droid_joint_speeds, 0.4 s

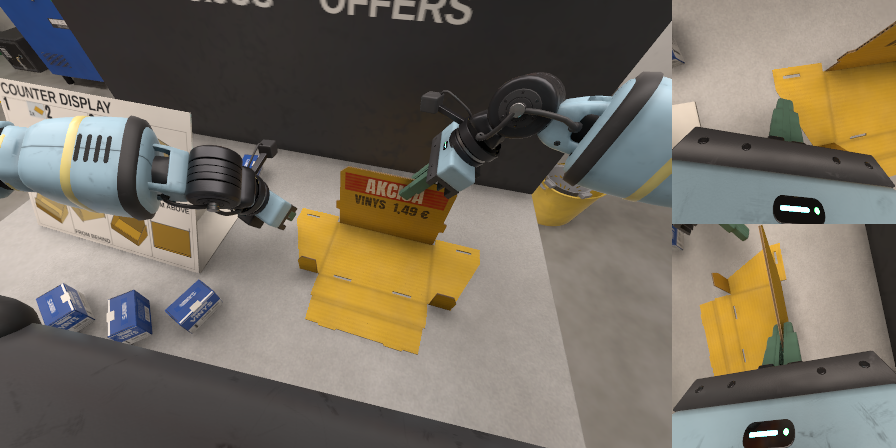R joints 117 30 -92 89 -75 61 -30, 561 -39 944, 5 51 -86, 100 -9 0, 2. L joints 120 52 -111 119 -124 51 54, 527 188 861, 47 -23 -85, -45 -89 0, 0. Torso joints 401. Base. Head 12 52. Camera 189 16 1298, 60 13 -79, 21 -98 0

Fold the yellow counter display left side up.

[0.00, 0.00, 0.00, 0.00, 0.00, 0.00, 0.00, 1.00, -0.04, -0.09, 0.02, -0.04, -0.23, 0.36, 0.77, 1.00, 0.000, 0.000, 0.000, 0.000, 0.00, 0.00]
